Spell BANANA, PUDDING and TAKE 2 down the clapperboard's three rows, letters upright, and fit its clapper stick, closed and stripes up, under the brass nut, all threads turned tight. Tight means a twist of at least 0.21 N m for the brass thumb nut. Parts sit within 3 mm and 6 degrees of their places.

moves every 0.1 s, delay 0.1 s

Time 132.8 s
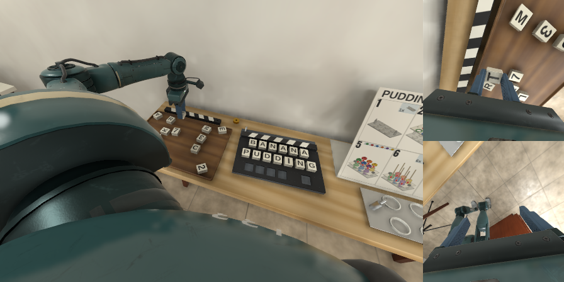C548 R606571227500600501571500430110e615539156 L472615393500600501483501401033e422551337 E545547

L543494459500502500500
L547498456499502500500e511507506
L548501455499502500500
L548501456500502500500
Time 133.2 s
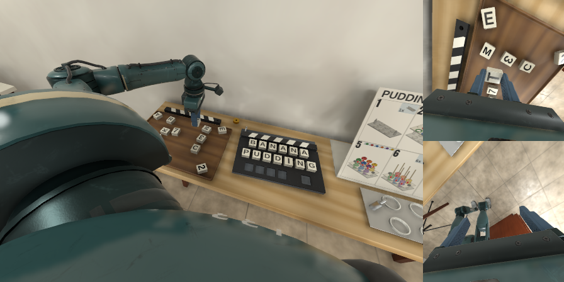C548 R606571228500600501571500430110e615539156 L491612376500600500481500402033e424552338 E545547

L549501454500502500500
L549500454500502500500
L548500456500502500500
L548500456500502500500
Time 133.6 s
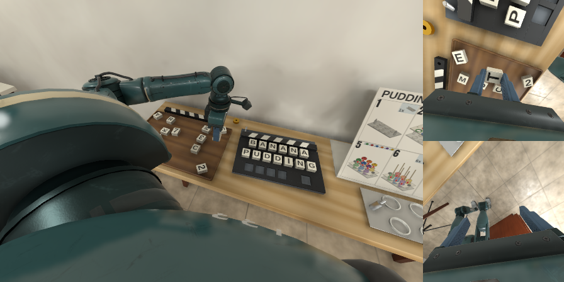C548 R606571228500600501571500430110e615539156 L512612356499600501478500402033e436561342 E545547

L546503458500502500500e545519506
L543506460
L535510467500501499500
L527513475500501499500
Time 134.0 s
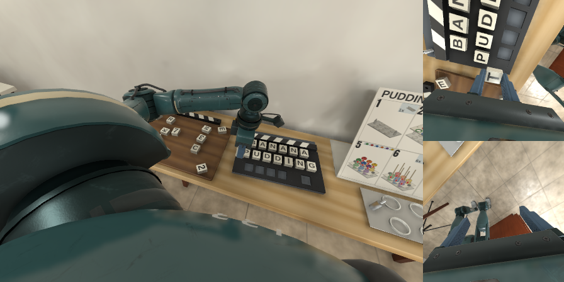C548 R606571227500600501571500430110e615539156 L531614338499600500476500403033e455570345 E545547

L516513485
L508511493
L502507498
hold
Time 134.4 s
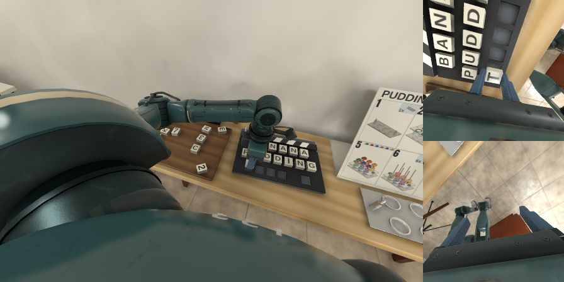C548 R606571228500600501571500430110e615539156 L537619332500600500475500403033e463575344 E545547

L500501500
hold
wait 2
L500502500
L501505500
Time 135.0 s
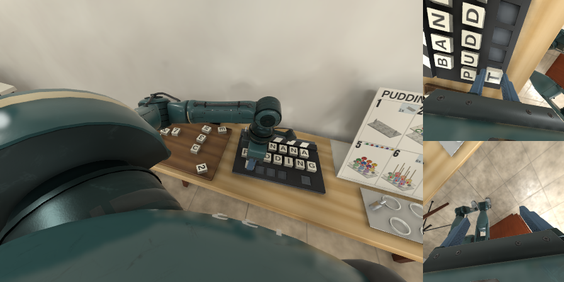C548 R606571227500600501571500430110e615539156 L537620332500600500475500403033e463575344 E545547

L501508500
L500510501
L500509500
L500506500
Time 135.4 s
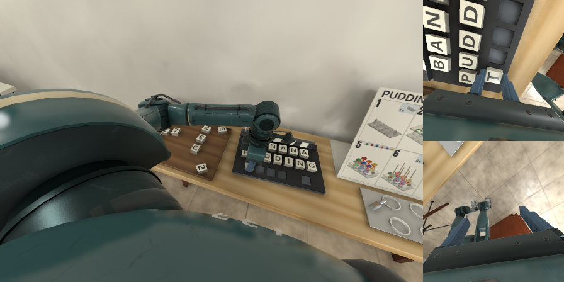C548 R606571227500600501571500430110e615539156 L538623332500600500475500403033e463576343 E545547

L500504500
hold
hold
L500501500500500500510
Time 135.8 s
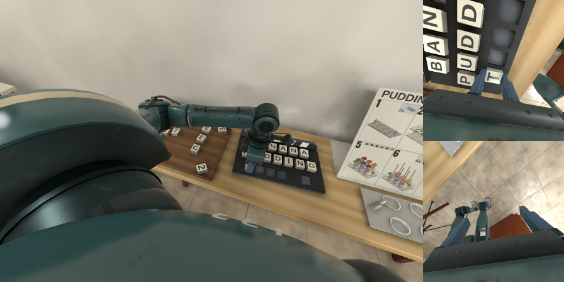C548 R606571228500600501571500430110e615539156 L538625332500600500475500403033e463577343 E545547

L500501500500500500509
hold
hold
L500498500
L500491500
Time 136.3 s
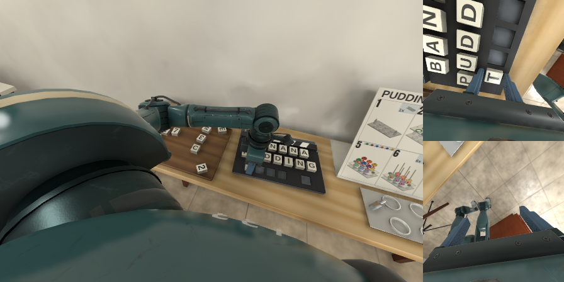C548 R606571227500600501571500430110e615539156 L538625332500600500475500403042e463577343 E545547

L499482501
L496475503500497500500
L490474507500492500500
L477480517500481500500
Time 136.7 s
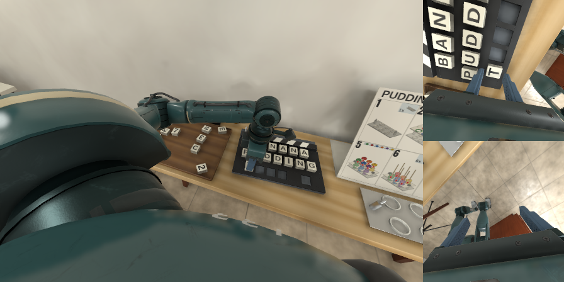C548 R606571228500600501571500430110e615539156 L537618333500600500477500403042e463574344 E545547

L463488527500470500500
L453495535500463500500
L449499538500460500500
L448500538500458501500
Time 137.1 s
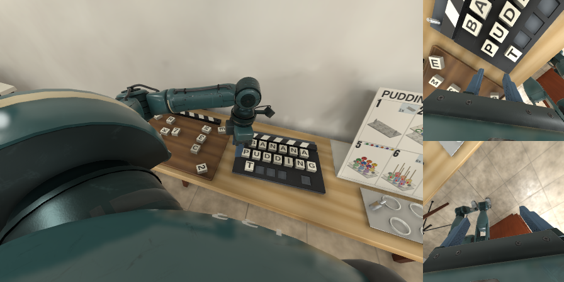C548 R606571228500600501571500430110e615539156 L523612344500600500516500401042e448569344 E545547

L448500539500458501500
L447500540501458500500
L447500539501458500500
L448500538500458500500
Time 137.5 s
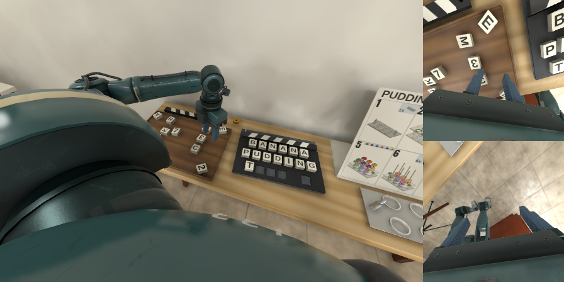C548 R606571227500600501571500430110e615539156 L500612361500600500571500430042e427558339 E545547

L448500539500458500500
L448500540501458501500
L447499540501458501500
L447500539501458500500
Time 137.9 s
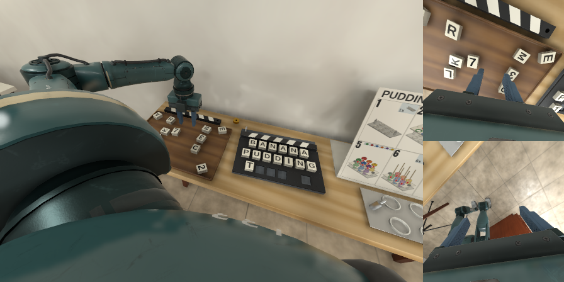C548 R606571227500600501571500430110e615539156 L477612378500600499599500485042e417546334 E545547

L448500539501458500500
L451502538501460501500
L453506536500462501500
L461512530500469501500
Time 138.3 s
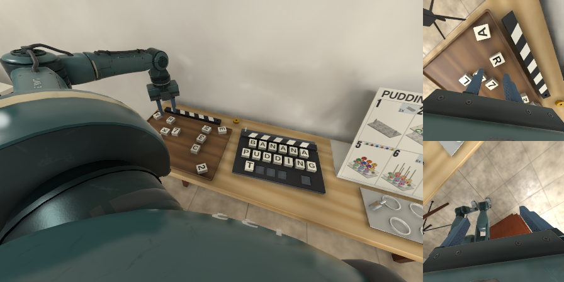C548 R606571228500600501571500430110e615539156 L454612395500600500589500546042e414542332 E545547

L472516522501477501500
L484516513501487501500
L492513506501494500500
L498508502500498500500
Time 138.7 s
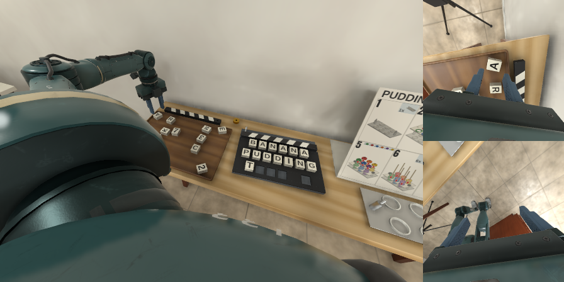C548 R606571227500600501571500430110e615539156 L441618404500600499566500575042e418548334 E545547

L500504501
hold
hold
hold
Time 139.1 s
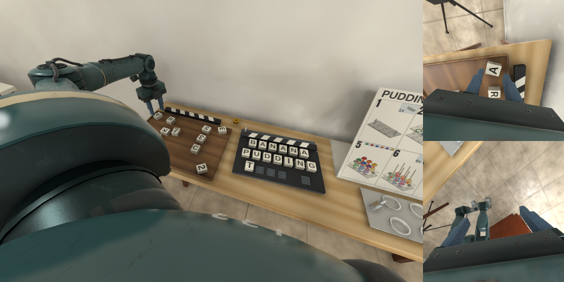C548 R606571227500600501571500430110e615539156 L440621405500600499565500576042e418550335 E545547

L498504501
L497508502
L498513501
L499513500
L500510500
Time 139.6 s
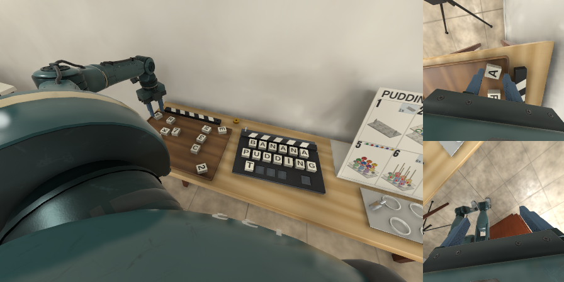C548 R606571228500600501571500430110e615539156 L440624405500600499565500576042e419551335 E545547

L501506500
hold
hold
L499500500500500500486
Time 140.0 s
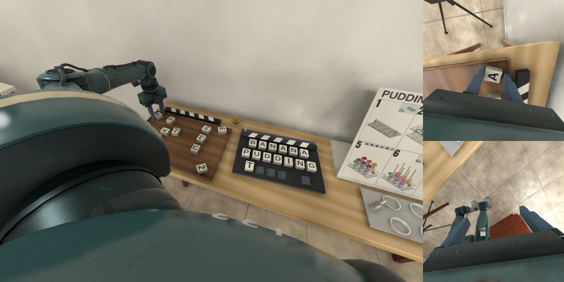C548 R606571228500600501571500430110e615539156 L440627405500600499565501576042e420553335 E545547

hold
hold
hold
hold
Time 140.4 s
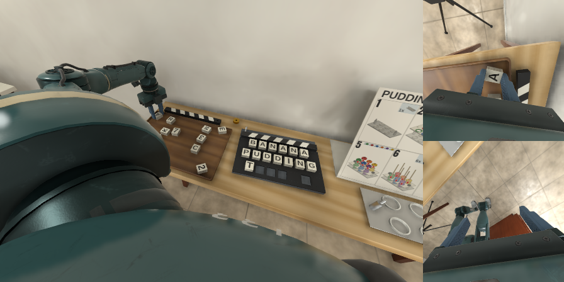C548 R606571228500600501571500430110e615539156 L439627405500600499565501576033e420553335 E545547

hold
L500489500
L501478500
L504470497501503500500
L510471492500507500500
